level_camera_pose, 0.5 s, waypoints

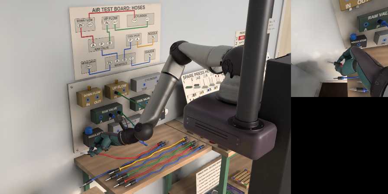R -215 631 1049, -72 60 -35, -45 -3 89, 3, tips 15 34 124, 16 58 125, 6 45 63, -10 43 56, -22 42 51. Base. Camera 1604, 0 35 94, 100 0 0
R446658512428560465455497589003t500500500i500500500m500500500r500500500l500500500 B500500500

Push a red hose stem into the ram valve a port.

R449663516431572507503493600000t503519493i503481492
